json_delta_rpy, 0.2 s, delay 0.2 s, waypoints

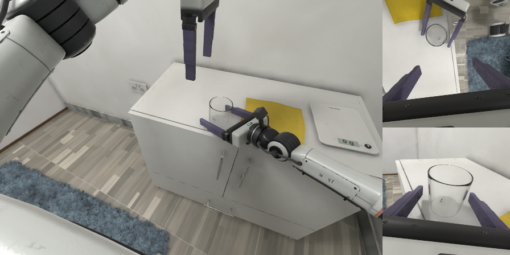R 617 108 768, 52 80 -29, 84 -54 0, 114. L 581 168 977, 0 0 -100, -100 1 0, 128. Camera 144 28 1206, 64 24 -73, 35 -94 0

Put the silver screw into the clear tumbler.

{"right": {"position": {"x": -0.7, "y": -0.2, "z": -0.1}, "rotation": {"roll": -0.2, "pitch": 0.2, "yaw": 0.2}, "grip": 1.00}, "left": {"position": {"x": -0.8, "y": -0.2, "z": 0.4}, "rotation": {"roll": 0.2, "pitch": 0.2, "yaw": 0.1}}}
